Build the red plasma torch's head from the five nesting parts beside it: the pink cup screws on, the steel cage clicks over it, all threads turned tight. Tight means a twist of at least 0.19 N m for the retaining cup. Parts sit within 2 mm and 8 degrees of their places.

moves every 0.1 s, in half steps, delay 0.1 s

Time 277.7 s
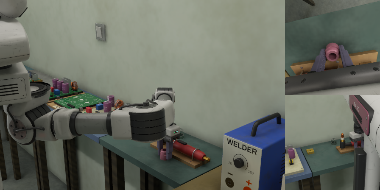C518 R522659559500600500435500576034e505589471

R500430506
R500406511
R499394525
R501396538
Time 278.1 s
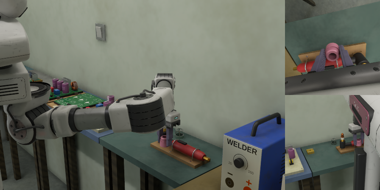C518 R522643561500600500435500576034e504583472

R500412561
R501428579
R499454592
R500480589
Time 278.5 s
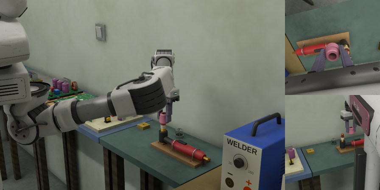C518 R523626574500600500435500576034e505574483

R500508561
R501522530
R500518508
hold
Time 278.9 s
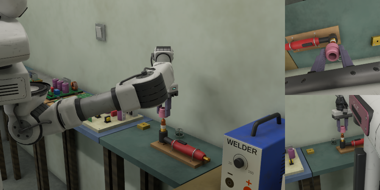C518 R523627585500600500435500576034e507574496

hold
R501500499
hold
hold
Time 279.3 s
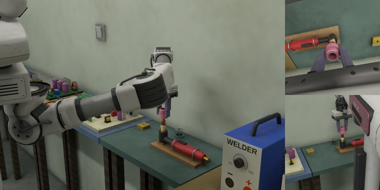C518 R523628585500600500435500576034e507575496

R500510500e499496499
R500520500
R500530500
R499538501
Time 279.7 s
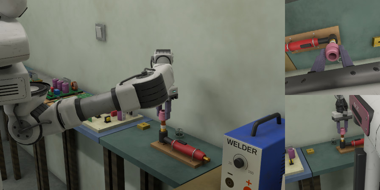C518 R523630585500600500435500576034e507574496

R500542500
R500540500
R500532500
R499522499
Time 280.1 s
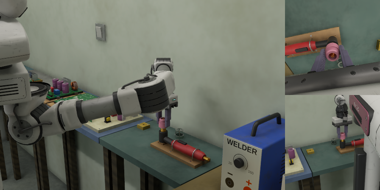C518 R523639585500600500435500576034e508578496

R500514500
R500510500500506500500
R500504500500544500500
R500502500500584500500
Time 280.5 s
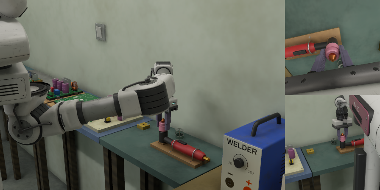C518 R522641585500600500438500578034e508580496

R500502500500608500500
R500504500500612500500
R500504500500612500500
R500504500500612500500
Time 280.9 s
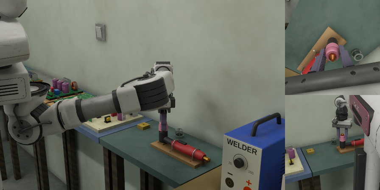C518 R522641585500600500508500600034e507577496

R500504500500612500500
R500504500500612500500
R500504500500612500500
R500504500500612500500
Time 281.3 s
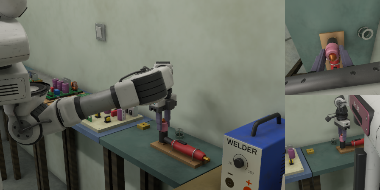C518 R522641585501600500576500564034e506573497

R500504500500612500500e500500497
R500504500500612500500
R500504500501612501500
R500504500500612500500e500502497
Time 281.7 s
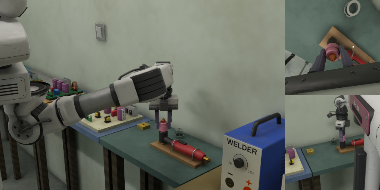C518 R523641585500600500600500491034e506571498

R499504499500612500500e503510497
R499504499500612500500
R499504499500612500500e503508497
R499504499500612500500
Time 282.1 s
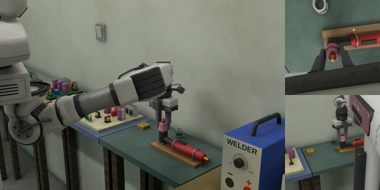C518 R523641585501600500563500422034e505570498

R499504499501612501500
R499504499500612500500e499498499
R499504499500612500500e503510497
R499504499501612501500
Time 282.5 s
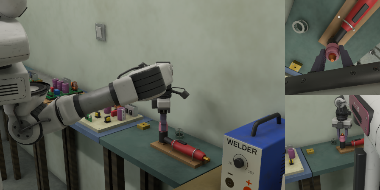C518 R523642585501600500489500401034e505570498

R499504499501612501500e501502499
R500504500500612500500e503508497
R500504500501612501500
R499504499501608501511
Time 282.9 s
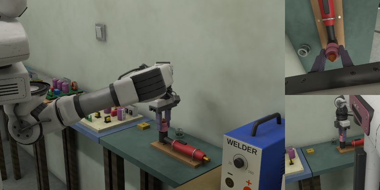C518 R523642585501600500421501438034e506571497

R499504499500582500500
R500504500500552500500
R500502500500524500500
R500498500500508500500
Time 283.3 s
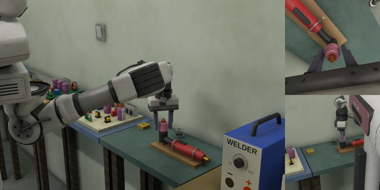C518 R523642585501600500401501486045e505568498

hold
hold
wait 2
R500500500500454500500
R500500500500408500500
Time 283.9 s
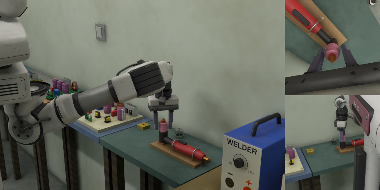C518 R522642585501600500401501485045e505567498

R500500500500386500500
R500500500500384500500
R500500500500384500500
R500500500500384500500
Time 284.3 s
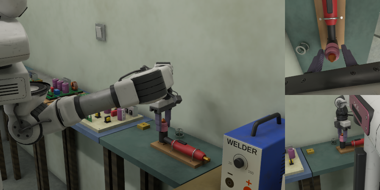C518 R522642585500600500442500418045e506572497

R501500501500384500500
R500500500500384500500
R500500500500384500500
R500500500501384499500
